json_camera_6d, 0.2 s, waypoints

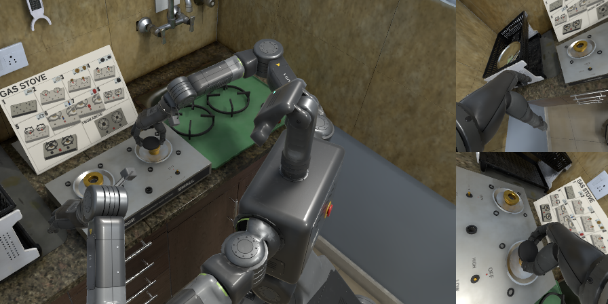R -250 -35 1490, -5 69 73, -100 -1 -6, 48, tips 15 14 124, 23 77 125, 6 77 125, -10 43 56, -22 41 51. L -336 185 1077, -6 69 72, 89 36 -27, 96, tips 15 12 123, 21 -106 124, 4 -106 125, -13 -107 122, -28 -104 102. Base. Camera 2039, 6 -69 -72
{"right": {"position": [-0.250, -0.035, 1.490], "rotation": [0.032, 0.727, -0.686, -0.998, -0.014, -0.062], "gripper": 0.048, "thumb": [0.015, 0.014, 0.124], "index": [0.023, 0.077, 0.125], "middle": [0.006, 0.077, 0.125], "ring": [-0.010, 0.043, 0.056], "little": [-0.022, 0.041, 0.051]}, "left": {"position": [-0.336, 0.185, 1.077], "rotation": [0.448, -0.631, 0.633, 0.892, 0.361, -0.271], "gripper": 0.096, "thumb": [0.015, 0.012, 0.123], "index": [0.021, -0.106, 0.124], "middle": [0.004, -0.106, 0.125], "ring": [-0.013, -0.107, 0.122], "little": [-0.028, -0.104, 0.102]}, "base": [0.000, 0.000, 0.000]}

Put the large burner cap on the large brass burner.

{"right": {"position": [-0.294, -0.016, 1.458], "rotation": [0.013, 0.728, -0.686, -0.998, -0.033, -0.054], "gripper": 0.033, "thumb": [0.016, 0.032, 0.122], "index": [0.023, 0.068, 0.124], "middle": [0.006, 0.067, 0.123], "ring": [-0.010, 0.042, 0.056], "little": [-0.021, 0.041, 0.051]}, "left": {"position": [-0.336, 0.185, 1.077], "rotation": [0.448, -0.632, 0.633, 0.892, 0.361, -0.271], "gripper": 0.096, "thumb": [0.015, 0.012, 0.123], "index": [0.021, -0.106, 0.124], "middle": [0.004, -0.106, 0.125], "ring": [-0.013, -0.107, 0.122], "little": [-0.028, -0.104, 0.102]}, "base": [0.000, 0.000, 0.000]}
